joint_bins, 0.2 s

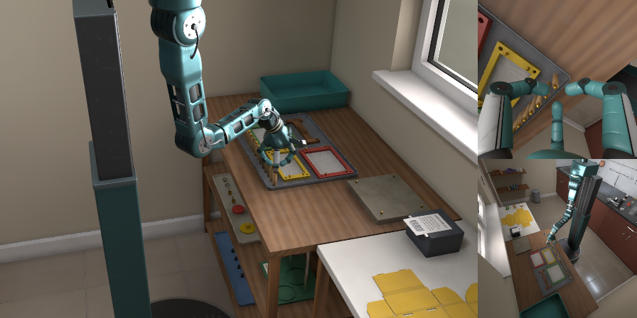R joints -30 0 97 -15 -61 -157, 409 162 81, 0 -1 -100, -99 -17 1, 29, tips 0 -22 137, 20 11 137, -20 11 137. Torso joints 778. Base. Camera -130 -1299 1056, 23 82 -52, 96 -27 0

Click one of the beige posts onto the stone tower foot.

126 130 118 127 136 129 50 128 128 128 128 128 128 128 128 128 128 128 128 128
